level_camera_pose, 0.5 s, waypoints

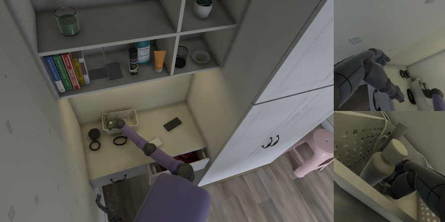R -245 1669 947, 0 100 -2, -26 2 96, 12, tips 17 27 106, 26 54 106, 7 54 106. L -235 1523 362, 1 6 100, 95 -30 1, 83, tips 17 11 104, 26 -92 107, 7 -92 107. Camera 1688, 8 83 55, 100 -9 0
R439917487500600498474502596012t500500500i500500500m500500500 L441881340501506600595470501083t500500500i500500500m500500500

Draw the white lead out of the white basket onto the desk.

R439919486501600497473503596000t502525490i500483493m500490497
